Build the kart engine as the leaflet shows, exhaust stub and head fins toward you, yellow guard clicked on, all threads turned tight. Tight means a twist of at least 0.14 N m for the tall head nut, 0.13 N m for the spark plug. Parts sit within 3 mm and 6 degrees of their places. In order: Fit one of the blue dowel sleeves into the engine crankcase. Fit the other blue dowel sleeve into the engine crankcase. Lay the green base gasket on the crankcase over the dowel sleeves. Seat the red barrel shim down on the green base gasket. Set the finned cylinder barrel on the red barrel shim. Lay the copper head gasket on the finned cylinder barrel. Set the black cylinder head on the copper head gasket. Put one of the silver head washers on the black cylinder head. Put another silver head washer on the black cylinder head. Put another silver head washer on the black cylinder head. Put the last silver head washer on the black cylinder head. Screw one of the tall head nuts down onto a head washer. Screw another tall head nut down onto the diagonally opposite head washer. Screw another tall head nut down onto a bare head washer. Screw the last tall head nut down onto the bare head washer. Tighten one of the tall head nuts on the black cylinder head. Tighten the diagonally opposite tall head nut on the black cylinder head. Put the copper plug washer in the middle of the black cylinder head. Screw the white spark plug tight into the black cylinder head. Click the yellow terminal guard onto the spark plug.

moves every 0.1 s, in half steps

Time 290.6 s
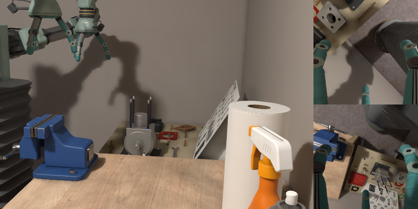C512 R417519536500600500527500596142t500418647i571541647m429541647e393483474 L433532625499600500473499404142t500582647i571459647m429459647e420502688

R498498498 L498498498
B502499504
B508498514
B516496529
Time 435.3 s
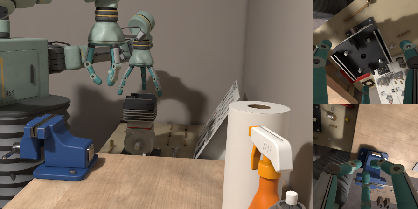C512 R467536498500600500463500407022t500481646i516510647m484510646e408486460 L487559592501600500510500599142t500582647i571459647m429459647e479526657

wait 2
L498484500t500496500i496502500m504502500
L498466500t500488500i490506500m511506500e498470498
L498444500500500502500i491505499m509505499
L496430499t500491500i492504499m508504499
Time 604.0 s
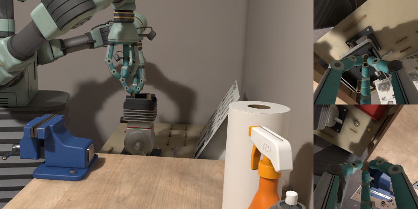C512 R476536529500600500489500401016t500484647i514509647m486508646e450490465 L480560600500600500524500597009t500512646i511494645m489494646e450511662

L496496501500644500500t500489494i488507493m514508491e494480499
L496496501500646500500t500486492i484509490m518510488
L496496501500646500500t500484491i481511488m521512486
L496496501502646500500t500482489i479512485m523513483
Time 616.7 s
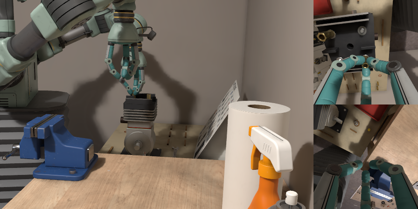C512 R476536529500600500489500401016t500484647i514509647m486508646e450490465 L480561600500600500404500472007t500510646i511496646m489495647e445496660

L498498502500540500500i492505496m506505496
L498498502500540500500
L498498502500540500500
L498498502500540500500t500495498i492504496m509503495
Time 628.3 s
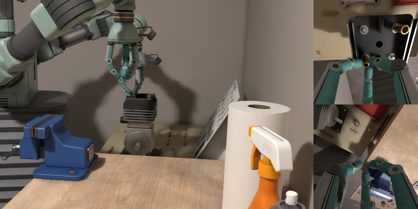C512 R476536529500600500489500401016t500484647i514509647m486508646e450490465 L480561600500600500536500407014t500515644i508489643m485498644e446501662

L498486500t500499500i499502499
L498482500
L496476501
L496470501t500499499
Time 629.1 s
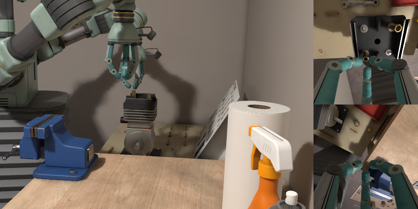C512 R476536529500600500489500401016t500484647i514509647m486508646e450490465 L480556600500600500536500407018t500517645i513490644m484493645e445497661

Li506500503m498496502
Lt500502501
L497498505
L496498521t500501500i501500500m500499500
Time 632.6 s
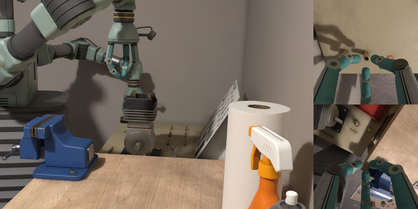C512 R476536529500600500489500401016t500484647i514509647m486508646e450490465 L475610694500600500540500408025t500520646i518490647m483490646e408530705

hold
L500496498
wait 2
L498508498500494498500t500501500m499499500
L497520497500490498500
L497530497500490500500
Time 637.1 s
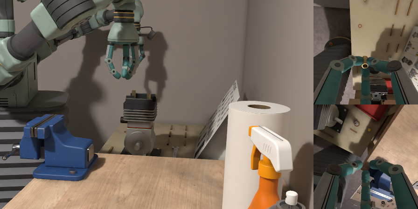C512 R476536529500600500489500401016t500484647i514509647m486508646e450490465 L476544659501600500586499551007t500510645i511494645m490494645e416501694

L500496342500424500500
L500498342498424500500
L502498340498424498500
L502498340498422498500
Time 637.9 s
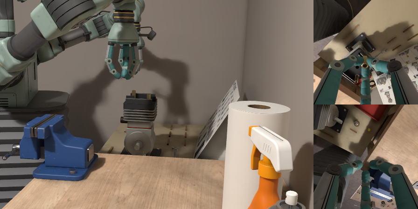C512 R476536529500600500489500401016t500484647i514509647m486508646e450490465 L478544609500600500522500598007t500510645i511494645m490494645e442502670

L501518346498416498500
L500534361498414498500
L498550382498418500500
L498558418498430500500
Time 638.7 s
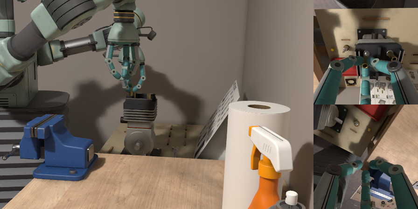C512 R476536529500600500489500401016t500484647i514509647m486508646e450490465 L479556584500600500460500592007t500510645i511494645m490494645e456514648

hold
hold
hold
hold
L497498505
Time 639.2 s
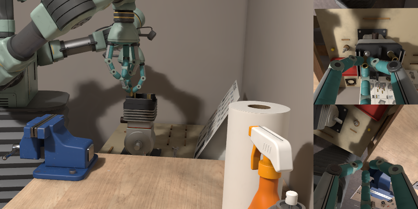C512 R476536528500600500489500401016t500484647i514509647m486508646e450490465 L479556583500600500460500592007t500510645i511494645m491494645e456514648

L497498507
hold
hold
hold
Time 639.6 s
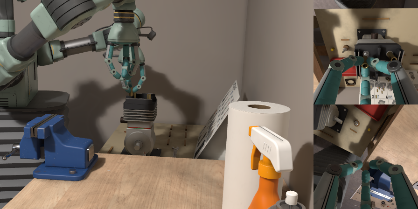C512 R476536529500600500489500401016t500484647i514509647m486508646e450490465 L479556584500600500460501592007t500510645i511494645m491494645e456514648

L497508505
L497518507502500500500
L497524507
L497522505
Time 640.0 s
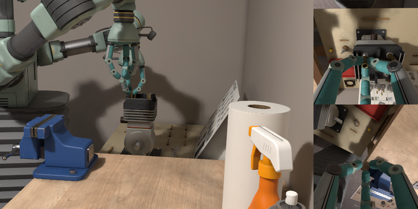C512 R476536529500600500489500401016t500484647i514509647m486508646e450490465 L479559585500600500460500592007t500510645i511494645m491494645e456516649

hold
L498506500
Le503512497
hold
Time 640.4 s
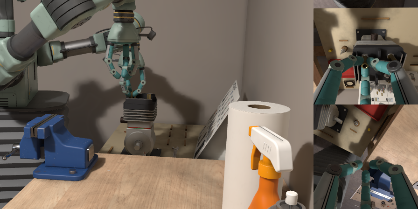C512 R476536528500600500489500401016t500484647i514509647m486508646e450490465 L479560584501600500460500592007t500510645i511493645m491494645e456517649

hold
Lt501485491i481510488m519512487
hold
L497502503500508500500
L497502503500522500500
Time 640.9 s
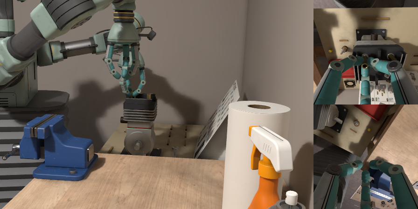C512 R476536529500600500489500401016t500484647i514509647m486508646e450490465 L479560584501600500462500592007t500510645i511493645m490494645e457518649

L497504503500554500500
L497504503500592502500
L497502503500624502500t501485491i481511488m520512486
L497502503502644502500
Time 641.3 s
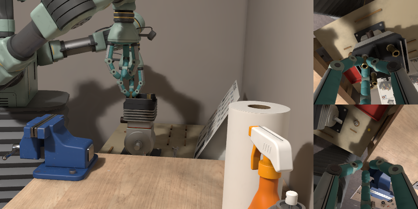C512 R476536528500600500489500401016t500484647i514509647m486508646e450490465 L479560584500600500507500600007t500510645i511493645m490494645e456515649

L497502503502652502500
L497502503502654502500
L497502503500656502500
L495502505500656502500t501484491i482512488m521512485
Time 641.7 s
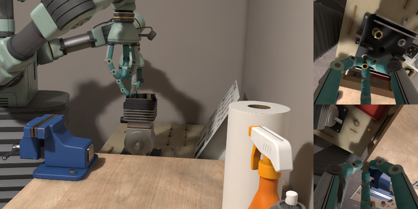C512 R476536528500600500489500401016t500484647i514509647m486508646e450490465 L479560584500600500578500563007t500510645i510493645m490494645e455510650

L495502505500656502500e494482501
L495502505502656502500
L495502505502654502500
L495502505502656502500
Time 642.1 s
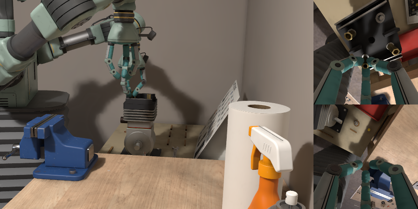C512 R476536528500600500489500401016t500484647i514509647m486508646e450490465 L479560584500600500599500486007t500510645i510493645m490495645e453506650

L495502507500654502500i483511489m522510486
L495502507500656502500
L497502507500656502500
L497502507502656500500
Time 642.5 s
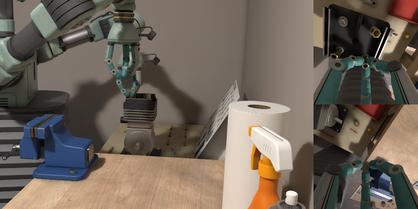C512 R476536528500600500489500401016t500484647i514509647m486508646e450490465 L479560584500600500556500417007t500511646i510494645m490494645e452502649

L497502507502654500500t501484490i484510489m521510486
L497502507502654500500
L497502507502654502500
L499502506502656502500t501482490i482510489m522510486
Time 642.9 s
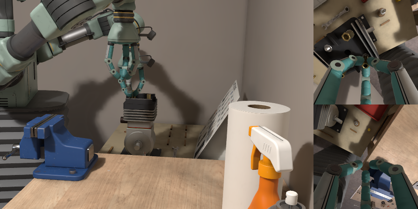C512 R476536528500600500489500401016t500484647i514509647m486508646e450490465 L478560584500600500478500402007t500511645i511494645m491495645e451499649

L499502506502656502500t501481489i480511487m523511484e500498498
L499502506500656502500t501480488i479512486m523511483
L499502506500656502500t501480488
L499502506500654502500t501481488m523512484
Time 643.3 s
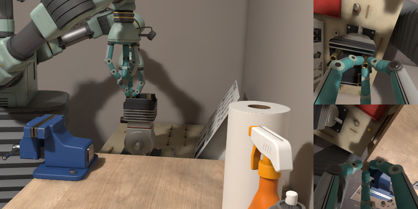C512 R476536529500600500489500401016t500484647i514509647m486508646e450490465 L478560584500600500413500450007t500511645i511494645m491494645e450498649

L499502506502654500500
L499500504502654500500
L499500504502632500500
L499500504500588500500t501481488i477512484m523513483
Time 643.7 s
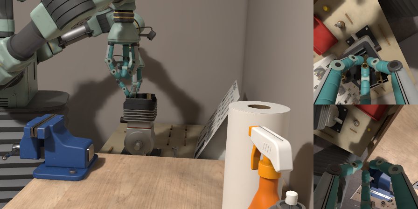C512 R476536529500600500489500401016t500484647i514509647m486508646e450490465 L478560584500600500403500525007t500510645i512494645m491494645e450496649

Lt501481489
Lt501481489
Lt501481488
hold
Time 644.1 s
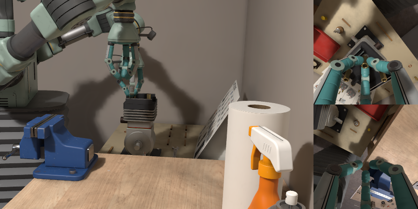C512 R476536528500600500489500401016t500484647i514509647m486508646e450490465 L478560584500600500407501536007t500510645i511494645m491494645e449496649

Lt501485492i483510489m518510488
L498500502500496500500t500495498i494504497m506504497
L498498502500492500500t500501500i501500500m499500500
L498496500500478500500t500502500i501499500m498499500
L498494500500460500500t500503500i502498500m497499500
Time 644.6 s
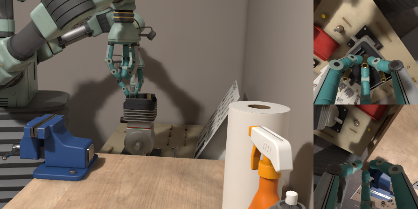C512 R476536529500600500489500401016t500484647i514509647m486508646e450490465 L478560584500600500405500531012t500513646i514493646m489493645e449496649

L498494500500428500500m498499500
L498494500500396500500t500502500i501499500
L496496501500372498500
L496498501500360498500
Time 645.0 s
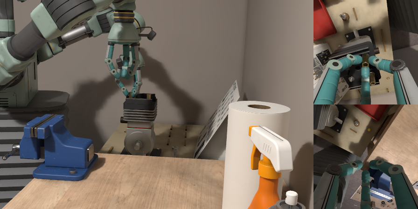C512 R476536529500600500489500401016t500484647i514509647m486508646e450490465 L478560584500600500402500478016t500515646i515492646m488492646e450496648

L496498501500356498500
L498498500498354498500t500501500m499499500
L498496502498354498500t500502500i501499500m497499500
L498496502498354498500t500503501m497499501
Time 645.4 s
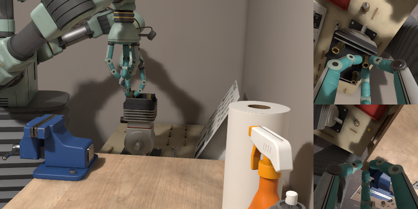C512 R476536529500600500489500401016t500484647i514509647m486508646e450490465 L479560584500600500446500416018t500517646i515491646m486491646e450497648

L497498503500354498500e509520502
L496498501500354500500i501499501m498499501
L496498501498354500500t500501500
L498498500498354498500t500501500
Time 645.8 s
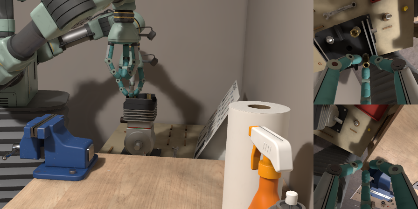C512 R476536529500600500489500401016t500484647i514509647m486508646e450490465 L478560584500600500521500402022t500518646i516490647m484490647e451500649

L498498502500354498500
L497498503500354498500
L497498503500354498500
L496498501500354498500
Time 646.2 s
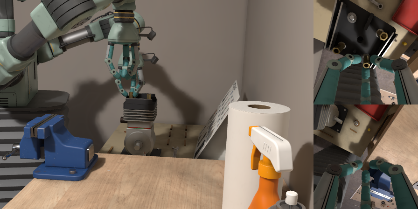C512 R476536529500600500489500401016t500484647i514509647m486508646e450490465 L478560584500600500584500445022t500519646i517490647m484490647e452502649

L498498500498354498500
L498498500498354500500
L498498500498354498500e510530500
L497498503500354500500
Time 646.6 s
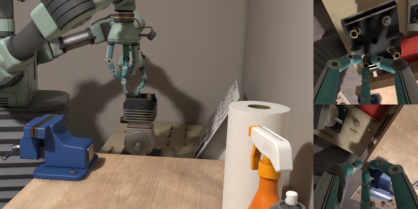C512 R476536529500600500489500401016t500484647i514509647m486508646e450490465 L479560584500600500598500520022t500519646i517490647m484490647e453505650

L496498501500356498500
L496498501500356498500
L498498500498356498500
L498498502498354498500
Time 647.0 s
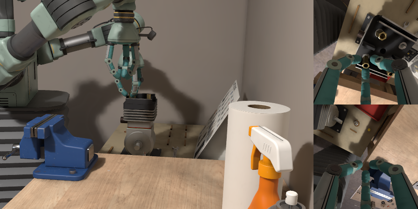C512 R476536528500600500489500401016t500484647i514509647m486508646e450490465 L478560584501600500556500583022t500519646i517490647m484490647e455509649

L498496502498354498500
L498498502500360500500
L496498501500398500500
L496498501500440500500
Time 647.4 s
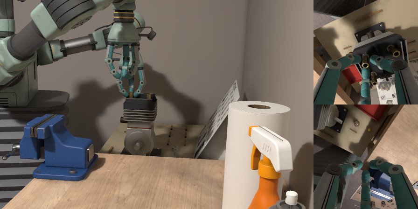C512 R476536529500600500489500401016t500484647i514509647m486508646e450490465 L479560584500600500491500600022t500519646i517490647m484490647e456513649

hold
hold
hold
hold
L498498502500504500500t500495500i495503500m504503500
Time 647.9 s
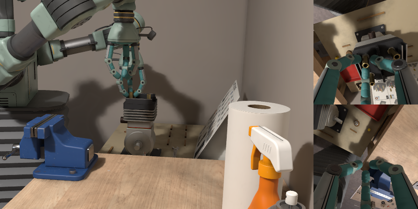C512 R476536529500600500489500401016t500484647i514509647m486508646e450490465 L478560584500600500485500599022t500519646i516490647m484490647e456514649

L498496502500508500500
L498496500500522500500t500495500i495503500m504503500
L496496501498540500500t500499500i498501499m502501499
L496496501500574500500t500493497i490506494m509505495
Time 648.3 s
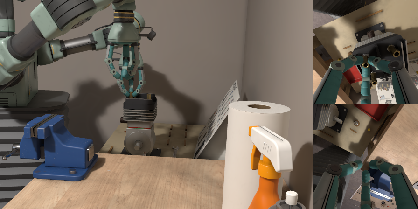C512 R476536529500600500489500401016t500484647i514509647m486508646e450490465 L478560584500600500498500600012t500514647i512493647m488493646e456513649

L497498503500604500500t500488493i483510489m516509490e495488505
L497496503500628500500t500487493i484510490m517509490
L497496503500640500500t500487493i484510489m517509489
L497496503500644500500t500486493i482511488m519510488
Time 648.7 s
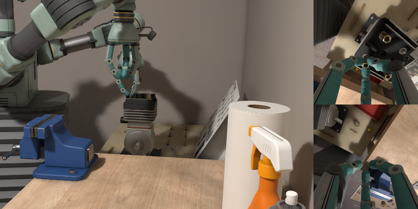C512 R476536528500600500489500401016t500484647i514509647m486508646e450490465 L478560584500600500560500580008t500512645i510494646m489494645e455510650

L498496502500646500500t500484491i480513486m521512486
L497496503502646500500t500482489i477514483m523513483
L497496503502646500500m524513483
L496496501502646500500
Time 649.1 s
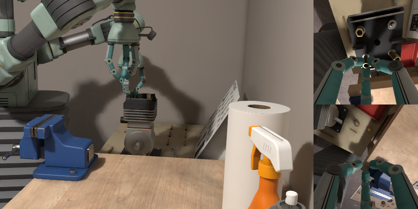C512 R476536528500600500489500401016t500484647i514509647m486508646e450490465 L478560584500600500599500515007t500512645i509494645m489495645e453506650

L498494500500644502500
L498494500500644502500
L497494503500646500500
L497496503500646500500e496488499
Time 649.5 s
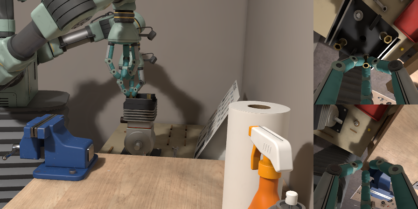C512 R476536529500600500489500401016t500484647i514509647m486508646e450490465 L479560584500600500581500442007t500512645i509494645m490495645e452502649

L497494503500646500500
L496494501502646500500
L496494501500646500500
L496494501500646500500
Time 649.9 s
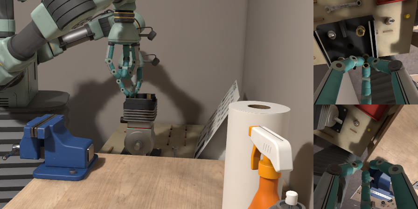C512 R476536529500600500489500401016t500484647i514509647m486508646e450490465 L479560584500600500517500401007t500512645i509494646m490495645e451500649

L497494503500646500500
L497494503500646500500
L497494503500646500500i478514483
L497494503500646500500
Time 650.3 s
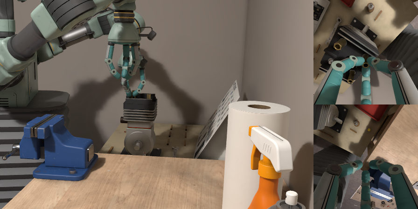C512 R476536528500600500489500401016t500484647i514509647m486508646e450490465 L479560584500600500442500418007t500512645i510494646m490495645e450498649

L497494503502646500500
L497494503502646500500
L497494503502646500500
L497494503500646502500
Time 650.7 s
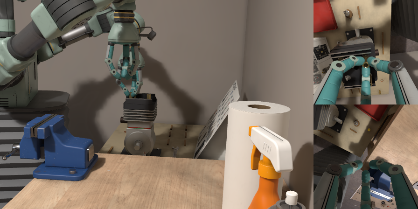C512 R476536528500600500489500401016t500484647i514509647m486508646e450490465 L479560584500600500402500482007t500512645i510494646m490495645e450496648

L497494503500638502500
L497494503500602500500
L497494503500560500500
hold
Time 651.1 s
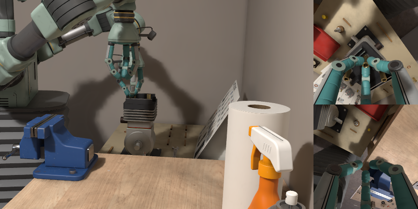C512 R476536528500600500489500401016t500484647i514509647m486508646e450490465 L479560584500600500406500535007t500512645i510494646m490494645e449495648

Lt500484491i480512487m520512486
Lt500482489i478514484m522513483
hold
L497494503500498500500t500491495i488507493m512507493
L497496503500494500500t500501500i499500500m500500501
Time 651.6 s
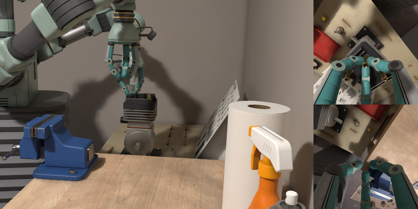C512 R476536528500600500489500401016t500484647i514509647m486508646e450490465 L479560584500600500407500536008t500512645i510494646m490494646e449495648

L497496503500484500500t500502500i501499500m499499500
L497498503500470500500t500502500i502499500m498499500
L497498503500444500500t500503500i502499499m497499499
L496500501500410498500e506514501
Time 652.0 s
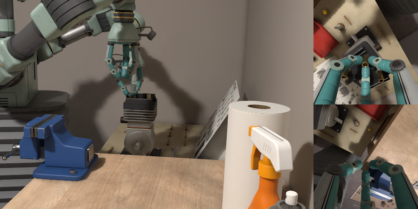C512 R476536529500600500489500401016t500484647i514509647m486508646e450490465 L478560584500600500402500519015t500515646i513492646m487493646e449495648

L498498500500382498500t500501500i501499499
L498498500500364498500
L498498502498358500500
L497498503498356500500t500501500i502499500m499499500
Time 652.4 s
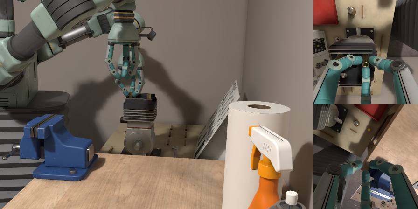C512 R476536529500600500489500401016t500484647i514509647m486508646e450490465 L479560584500600500413500451017t500516646i514492646m486492646e450496648

L497498503498354498500t500502501i502499501m498499501
L496498501500354498500
L496498501500354498500t500502501m499499501
L498498500500354500500i501500500
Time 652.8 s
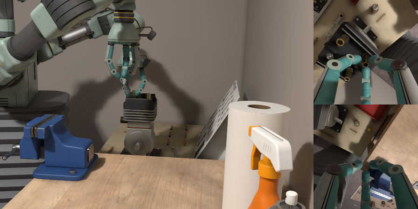C512 R476536529500600500489500401016t500484647i514509647m486508646e450490465 L478560584500600500473500404021t500518647i516491646m484491647e451498649

L498498500498354500500m499499500e509522502
L498498502498354500500
L497498503500354498500
L497498503500354498500
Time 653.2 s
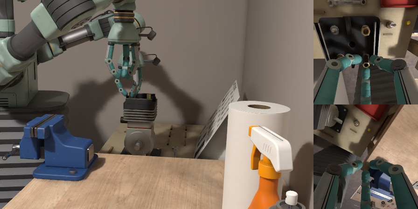C512 R476536529500600500489500401016t500484647i514509647m486508646e450490465 L478560584500600500548500412022t500519647i516491646m483490646e452501649

L496498501500354498500
L496498501500356500500
L498496500498354500500
L498496500498354500500
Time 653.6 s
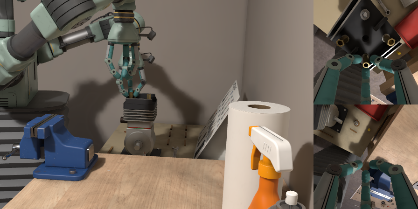C512 R476536529500600500489500401016t500484647i514509647m486508646e450490465 L478560584500600500596500471022t500519647i516491646m483490646e452503649

L498498502500354498500e510528500
L498498502500354498500
L497498503500354498500
L496498501498354500500
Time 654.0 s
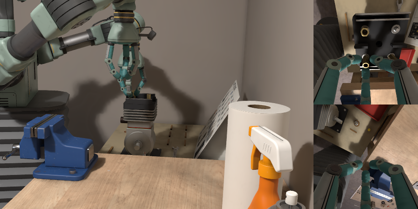C512 R476536529500600500489500401016t500484647i514509647m486508646e450490465 L479560584500600500588500547022t500519647i516491646m483490646e454507650

L496498501498356500500
L496498501498356500500
L498498500500354500500
L498498500500354500500
